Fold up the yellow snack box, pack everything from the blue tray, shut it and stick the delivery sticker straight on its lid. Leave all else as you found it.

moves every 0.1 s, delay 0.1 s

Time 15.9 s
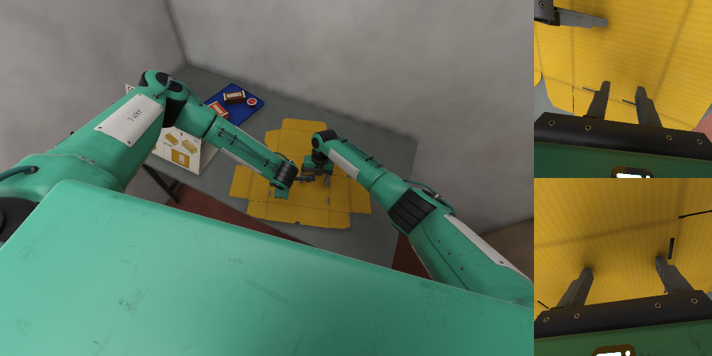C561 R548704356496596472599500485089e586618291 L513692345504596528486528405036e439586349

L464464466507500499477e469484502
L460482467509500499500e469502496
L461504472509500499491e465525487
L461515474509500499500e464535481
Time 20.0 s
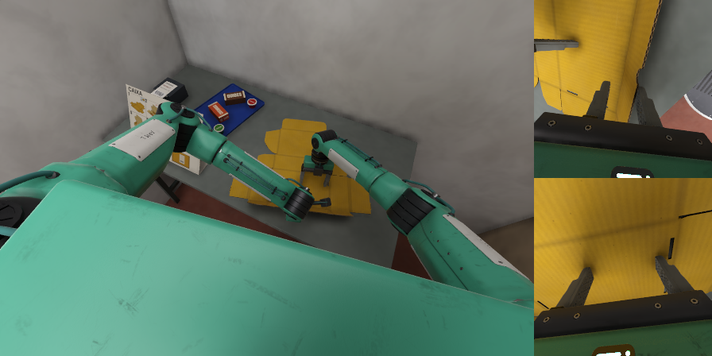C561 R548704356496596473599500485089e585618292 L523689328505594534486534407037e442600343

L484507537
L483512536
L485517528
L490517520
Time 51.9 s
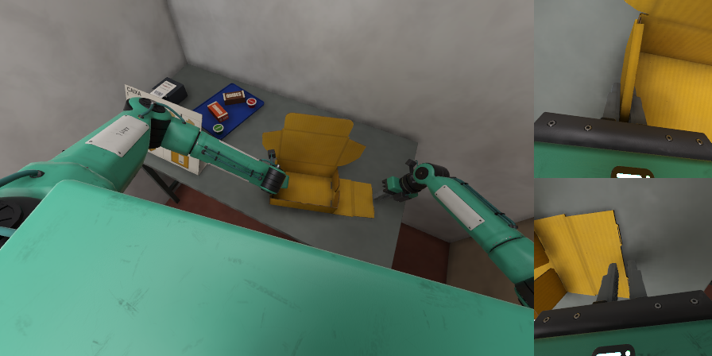C561 R608700336466594506592535485014e634614246 L505697356505588546599502485009e425598341

R499499499
hold
hold
L498499500
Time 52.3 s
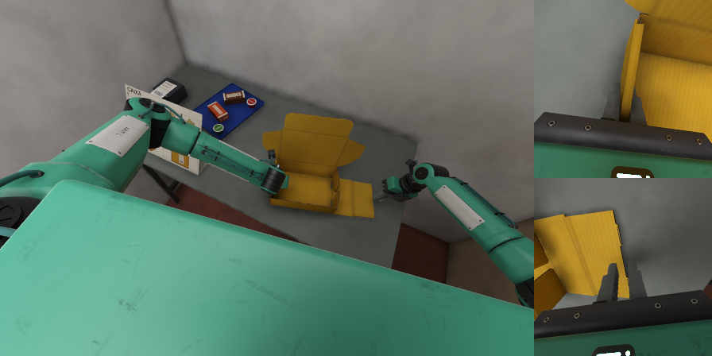C561 R608700336466594506593535485014e634614246 L505697356505588547599502485009e425598342

R499499499 L498499499
hold
hold
hold
R501502498500500500494 L500499498500500498500
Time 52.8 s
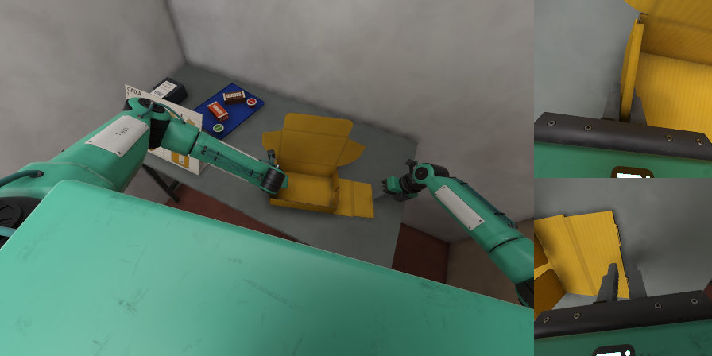C561 R608700336466594506593534485014e634614246 L505697356505588547599502485009e425598342

R503505496500500500486 L500498497499500496500
R504507496 L499498497499500494500
R504506496500501500500 L498497499499500494500
R502504498 L498498499500500496500e494497500
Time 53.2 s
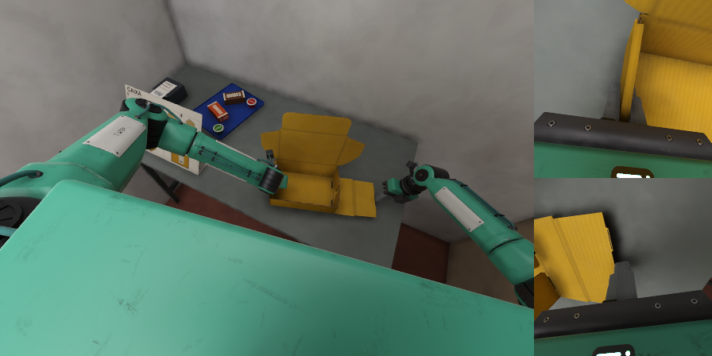C561 R609702335466594506593535485000e634614246 L505697355509589546599497485009e422598341

R499501499 L499498499500500498500
R490499501
R481497502
R477485503500500502500e501497504 L500500499501500502500
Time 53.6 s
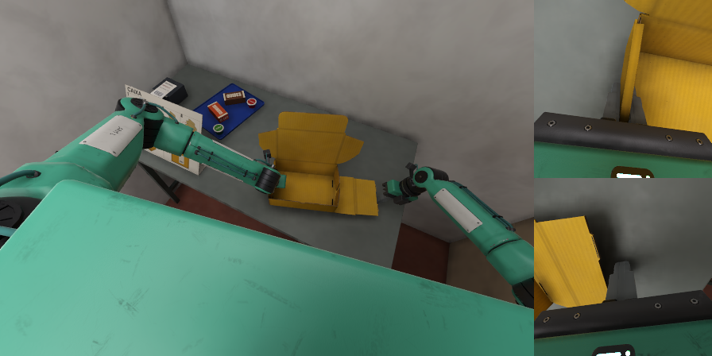C561 R609703335466594506592535484000e633615246 L505697355512588545599494485009e421597341

R476472503501500504500 L500500500501500505500
R466469504502499507500 L503499500501500504500
R458474505501500508500 L503499501501500502500
R461480504501500508500
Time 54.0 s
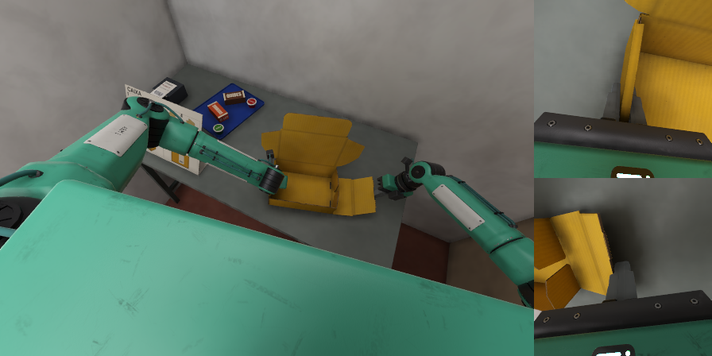C561 R599694337461592507591540485000e635613246 L504697356505588547599502485009e425597342

R470483504501500506520
R473485503501499506500
R474488503501499505539
R471494504501500505500
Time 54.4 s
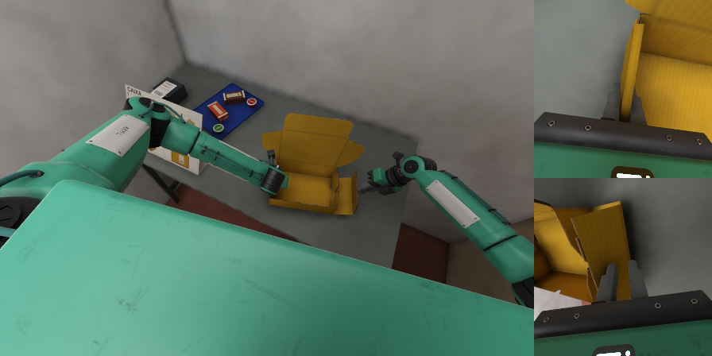C561 R586687339453588508587548485020e634615247 L505697356505588547599502485009e425598342

R466497504501500506523
R460494505502500511500
R457490506502500513482
R467494505500500502500e490505513
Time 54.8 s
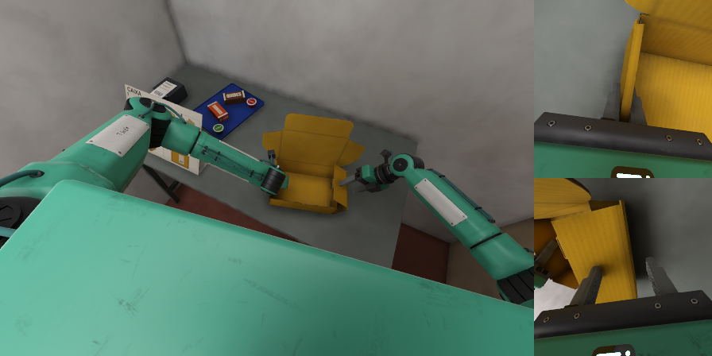C561 R572685341444582509581557486064e629619249 L505697356505588547599503485009e425598342

R479501503498500486493e494496521
R488508502498501471500
R492510502500501463500
R497513503504502463500
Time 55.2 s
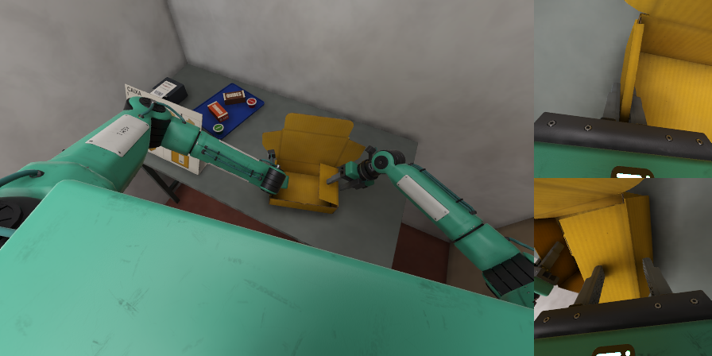C561 R562685343457590508589544485055e626618256 L505697356505588547599503485009e425597342

R501516504509503469500
R505519504512503479500
R508520504515502488492
R509519505516501494500
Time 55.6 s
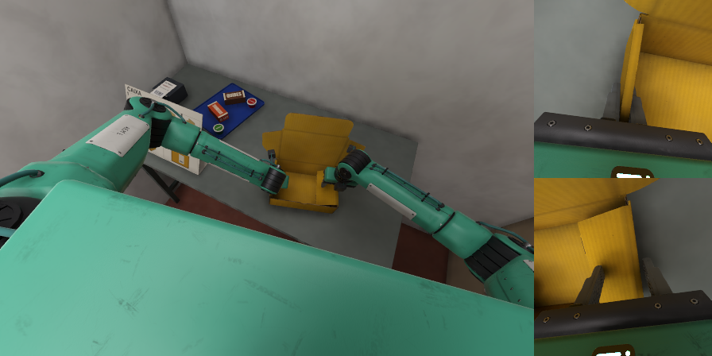C561 R562691345499598519599504484055e621619263 L505697356504588547599503486009e426598342

R510517505516501496487
R508514504515500497500
R506511503512500497490e501505489
R505506501507500498500
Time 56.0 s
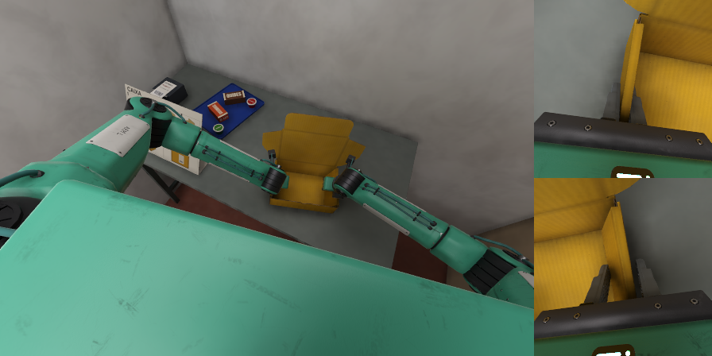C561 R565698347506591541599501484037e620623257 L505697356504588547599503486009e426598342

R505501500503501499473
R505496498500502496500
R505493498499503494500 L500498499
R505495499499504494500
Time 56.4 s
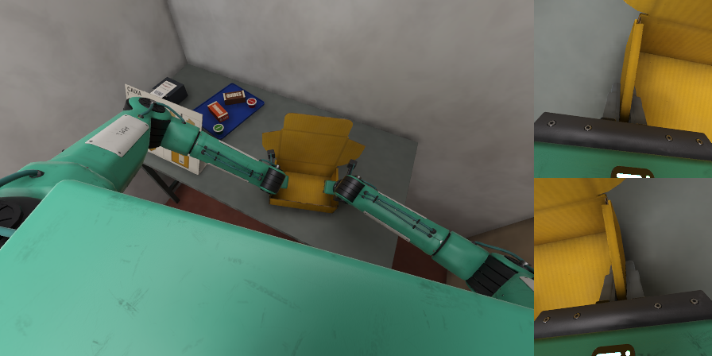C561 R566699348508588546599500484009e621624255 L505697356506588547599501485009e425598342

hold
hold
hold
R504508500499503495507 L498506503501498504507
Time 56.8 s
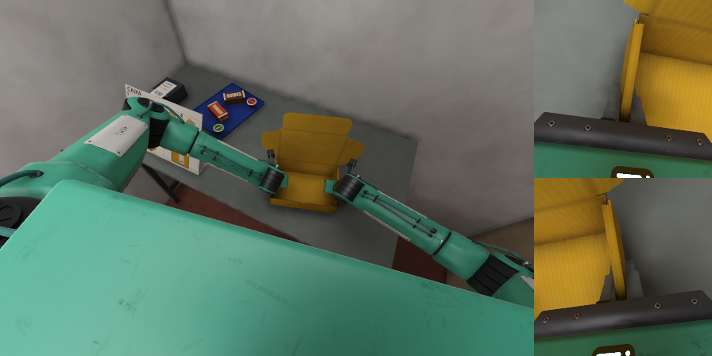C561 R567698347509588546599498483009e621623255 L506697356507588547599500485009e425597342

R503515501 L497513508501497506500
R502515500499502496507 L496513507501497506500
R502512499499502497507 L496512504501497505507
R502515499 L496515503e513506499
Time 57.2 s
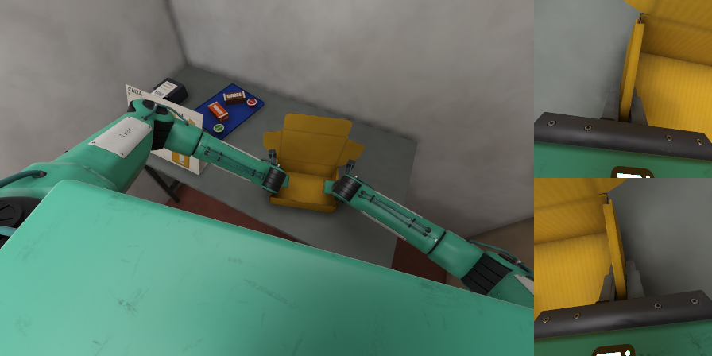C561 R568701349511588546598497482010e620625257 L506700359505588547599503485011e427599343

R502517499 L496516503500497504507
hold
hold
hold
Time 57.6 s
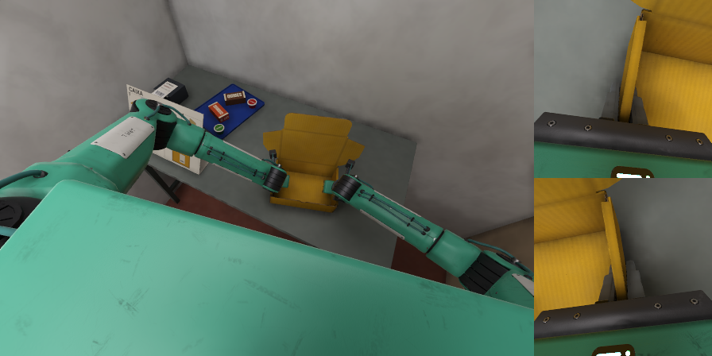C560 R568702350511589545598497482010e619625259 L506701360504589546599503485011e429599344

hold
hold
R502515500501501497508 L497513503
R502517500 L497514504
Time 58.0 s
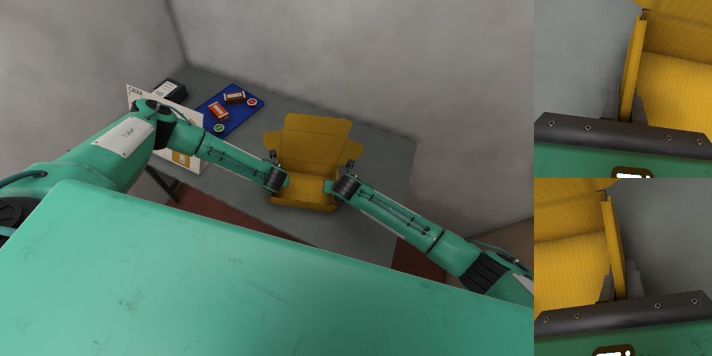C560 R568701350511589545598497482010e619625259 L506701360504589546599503485011e429599344

R502517500 L497515504502498503508
R502518500501501497500 L497516504
hold
hold
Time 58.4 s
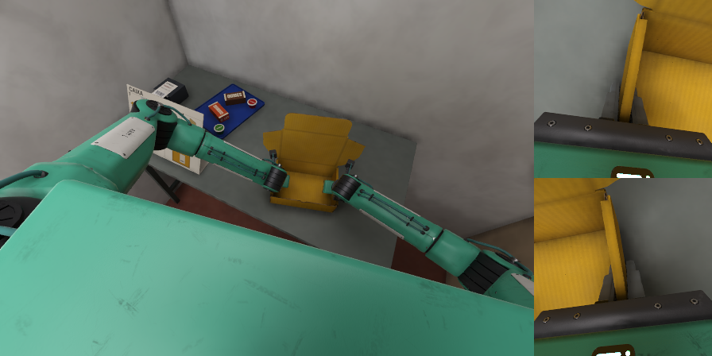C560 R568702350511589544598497482011e619625259 L507702360504589546599503485011e429599344

hold
L497515504
hold
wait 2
R502517501501501497506 L500507500502500500506
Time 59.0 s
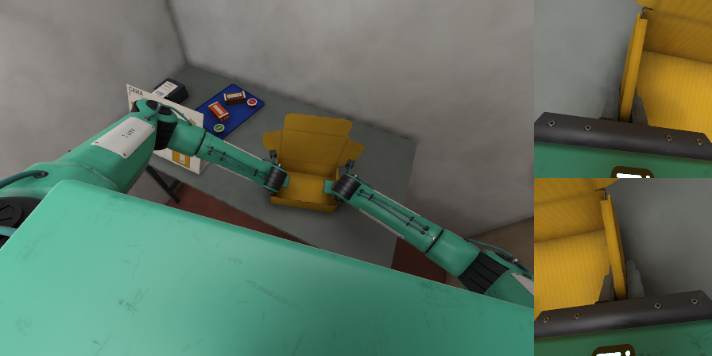C560 R568702350511589544598497482011e619625259 L507702360504589545599503485011e429599344

L502500497502502498500
L502499496502502498500
R502516501502501497518 L502499497503501500506
R502509501
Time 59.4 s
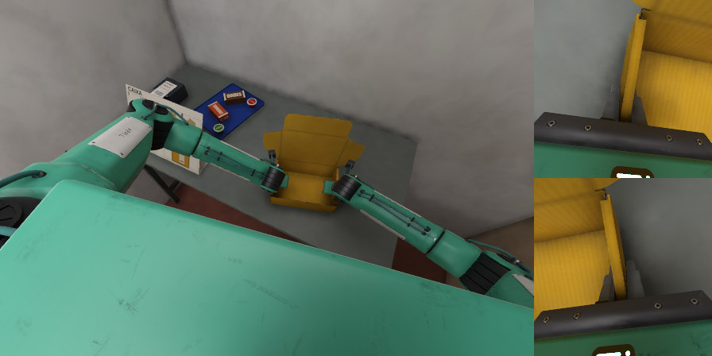C561 R568702349511589544598497482010e620625257 L507701358507589545599501484010e427599343

R502498499501501497500
R500478493500500501500e511491497
R498456484499499505500e522483493 L502500500502502500500
R498443475499499504500e527479489 L508500512502509500500
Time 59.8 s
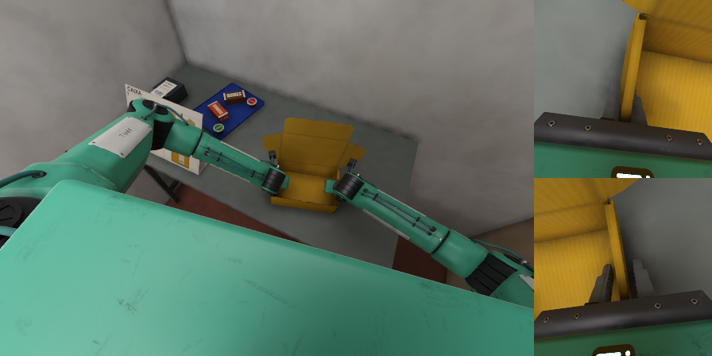C561 R568696346510590542598498482028e621624255 L507701357507589545599501483009e427599341

R499442469499500502505e524481488 L515500527502516500500
R499448465496504502500e520483489 L520500535501520501500
R503457462491507503505 L521501535501521501500
R518468464488509504500 L523501535501522500500e522486508
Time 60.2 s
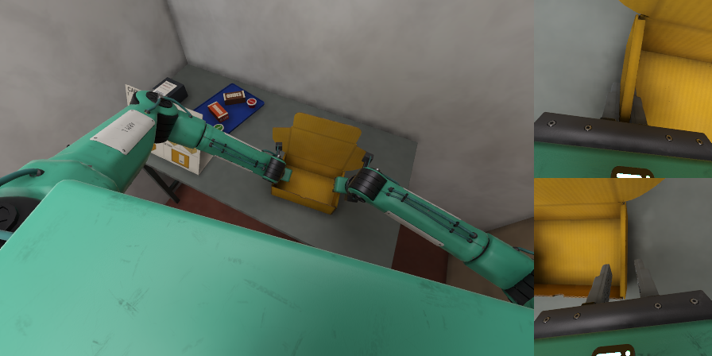C561 R567674333507592538598501479038e631616251 L513701368517589543592501461009e430595344

R536476466488509504506 L524500533501522500500e527486508
R547484469488509504500 L525500530501521500500e529490505
R551488472488509504505 L527500529501521500500e528498501
R550489474489509504500 L527500528502520500500e528504498
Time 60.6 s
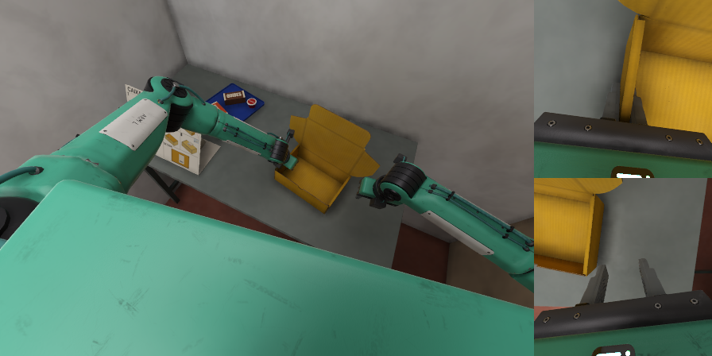C561 R583664320505598521594502466049e641607242 L524701382530589535575501434009e440589347

R549489475489509504506 L526500525502519500519e530504497
R549490475489509504500 L517499516502513500500e521504497
R548490476489508504500 L506495506e504505498
R531493484493505502500 L496480500499501501500e488494503
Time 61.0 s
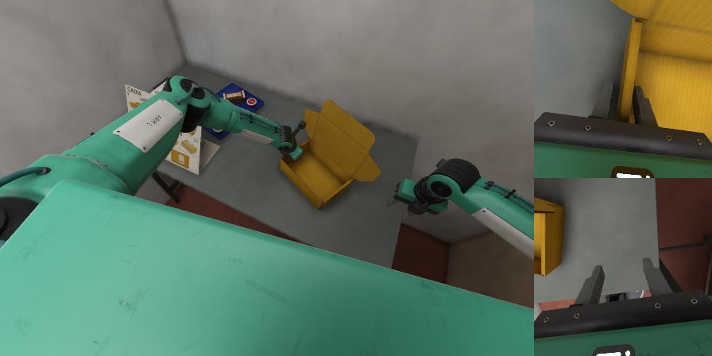C561 R604660309501600505588502453055e650594229 L533700391537589528558501419028e450588347

L490460497496500503500
R498499499499501500500 L483446494
L476443491498500502509
R499499499 L469448500496500507500e475458509
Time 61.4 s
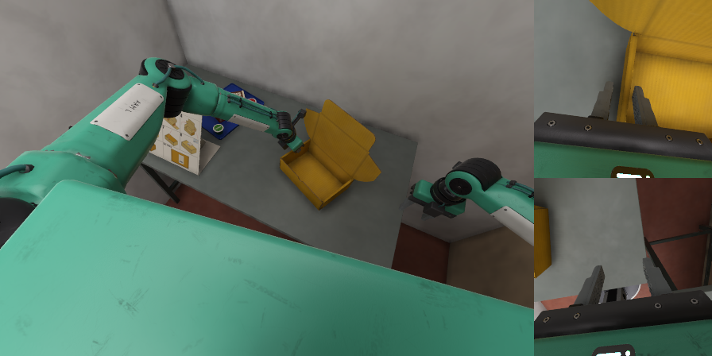C561 R610659306499600500587501450055e653589225 L528684389535590525558500418028e441580350

L466456512492500512516
L462466520489500516500
L458474522487500517509
L454478522487500516500e502489501
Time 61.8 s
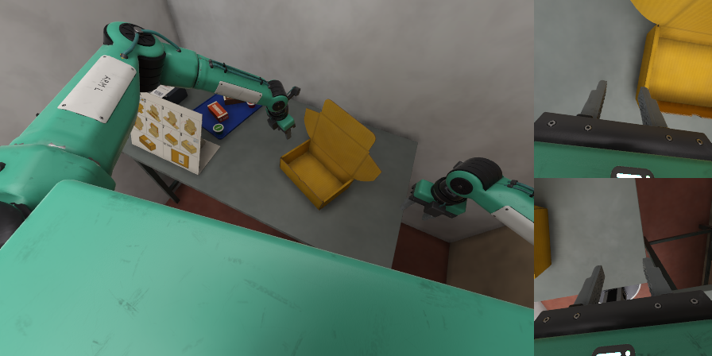C561 R610658307499600500587501450055e653589225 L514667395518597514558501418054e433564353

L454479521488500515500
L470485513493500510500
L488494503497500505500
hold
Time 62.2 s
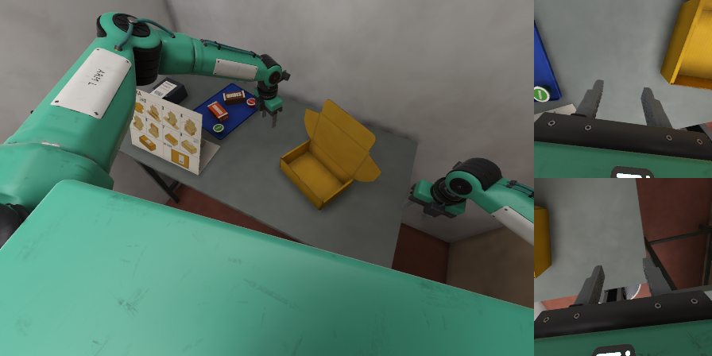C561 R610659306499600500587501450055e653589224 L500660402501600500557500418055e433560353

L499500499
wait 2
R498499499
L498500499
R498499499
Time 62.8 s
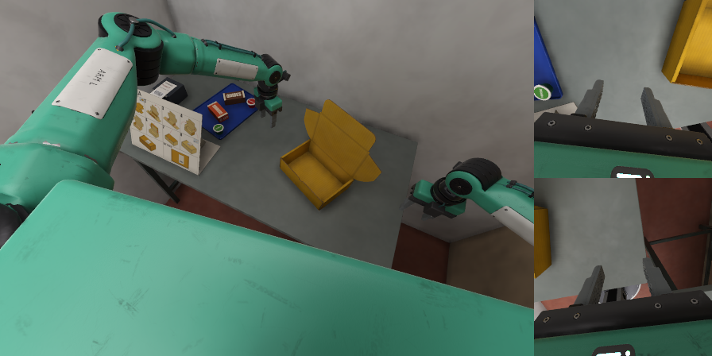C561 R610659306499600500587501450055e653589224 L499660402500600500557500418055e433561353

hold
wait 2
B501502499
B502509494
B505519485
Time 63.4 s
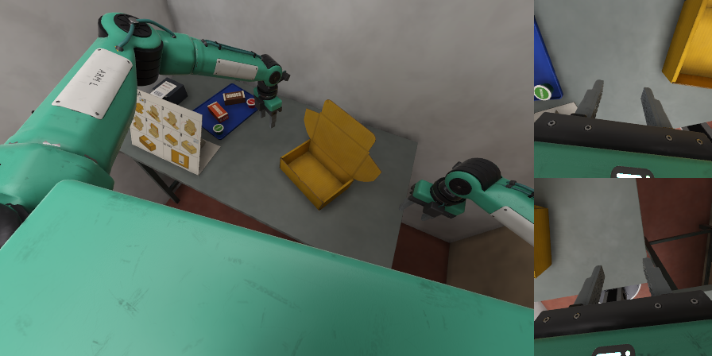C561 R609659306499600500587501450055e653589225 L499660403500600500557500418055e433561353

B508530477
B512539470
B514548464
B516554458
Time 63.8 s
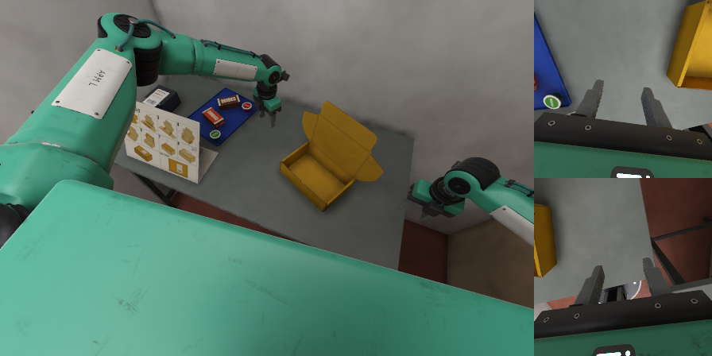C561 R609659307499600500587501450055e654589227 L498660403500600500557500418055e433561351

B518560454
B520564451
B521565450
B520565450
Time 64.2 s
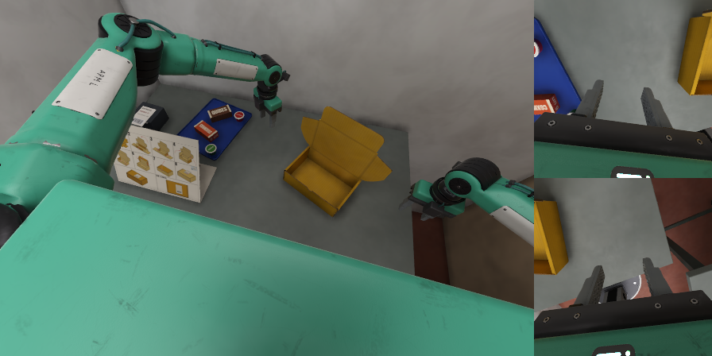C561 R609659307499600500587501450055e656589227 L499660403500600500557500418055e434561350

B519563451
L500499498 B519560453
B517555457
B514548463
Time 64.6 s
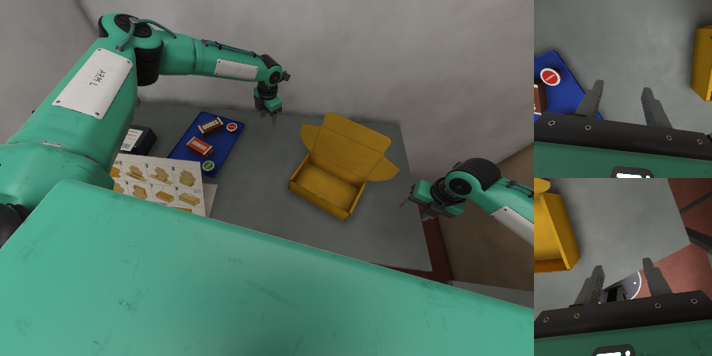C561 R610659306499600500587501450055e656589226 L499660402500600500557500418055e434561350

B512540470
B509531477
B506520484
B503509492
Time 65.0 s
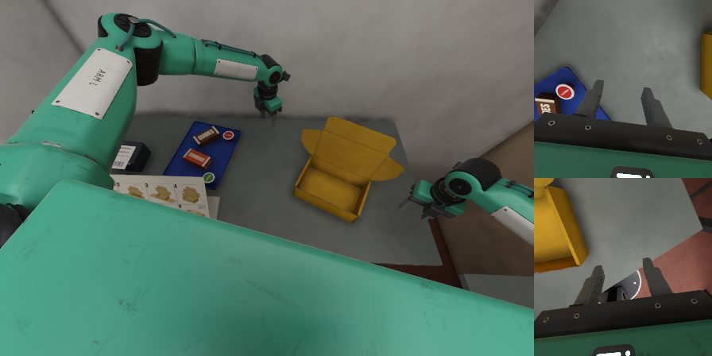C561 R610658306500600500587500450055e655589224 L500661402500600500557500418055e434561351

hold
hold
hold
hold
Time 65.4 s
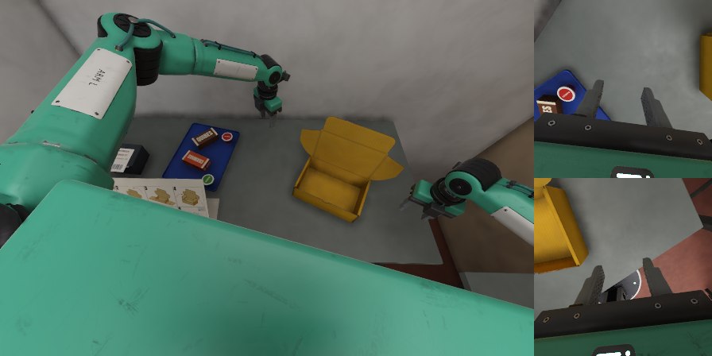C561 R609659306499600500587501450055e652589225 L499660402500600500557500418055e432561353

hold
hold
hold
hold
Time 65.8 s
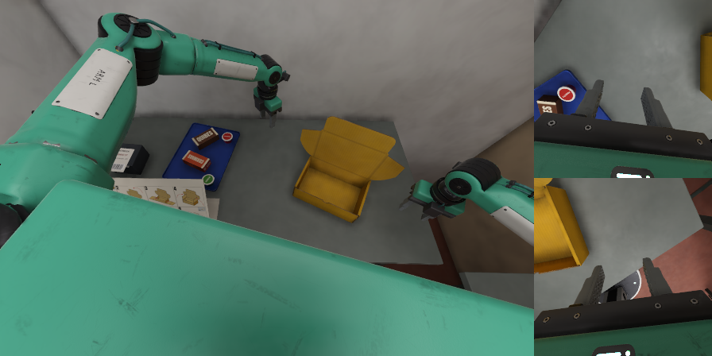C561 R610659306499600500587501450055e653589224 L499661402500600500557500418055e433561353

L493514476
L483529457500500500506
L467534462501500498500e470508496
L456528484502501497511e464508493
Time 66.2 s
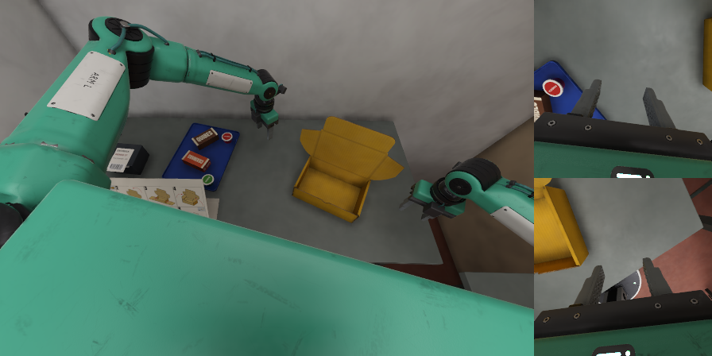C561 R609659306499600500587501450055e653589225 L495668391500600500557500418061e428562352

L449519511503502495500e462510491
L446512531504502494506e464513490
L446507541504502493500e467513488
L446509541504502493500e474517489
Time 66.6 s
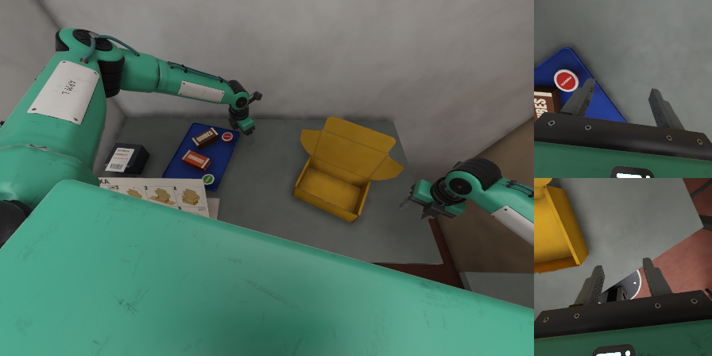C561 R610658306499600500587501450055e653589225 L474676398507600505555500417078e412565349

L448517540504502494500e485523490
L454523535504501495500
L472517521503501497500
L490506507
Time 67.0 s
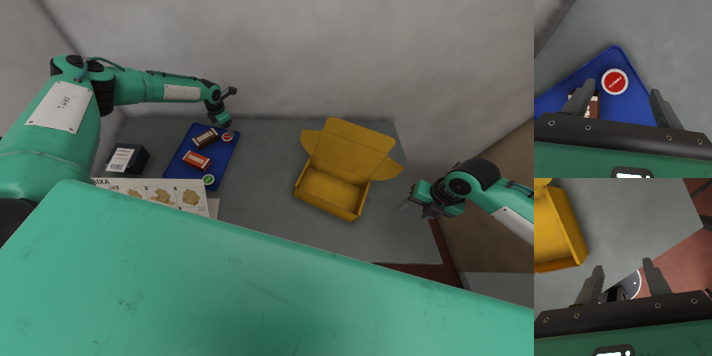C561 R610659306499600500587501450055e653589225 L454684414516598510553499416078e405574344

hold
hold
hold
hold
